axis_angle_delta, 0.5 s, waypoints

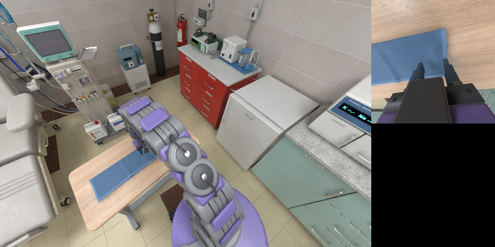R 544 196 907, 0 3 -100, 33 -94 -3, 50. Base. Head -22 52. Camera 43 116 1749, 57 -23 -79, -38 -93 0

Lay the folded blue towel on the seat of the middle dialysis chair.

position: 1.0 -3.2 3.1; rotation: 0.95 0.30 0.00 5.0; gripper: 4.2
base: 0.0 0.0 0.0
